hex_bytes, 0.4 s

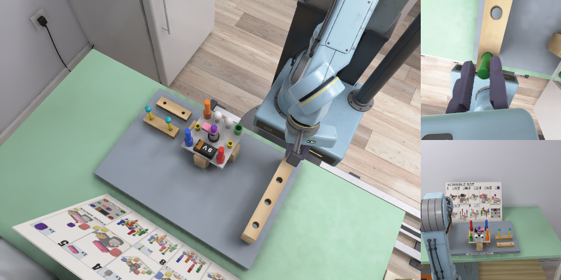R 194 696 278, -5 95 -31, -99 -1 13, 21. Camera 852, 1 91 41, 100 -1 0

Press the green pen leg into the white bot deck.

7DB7E8873800800800B3C
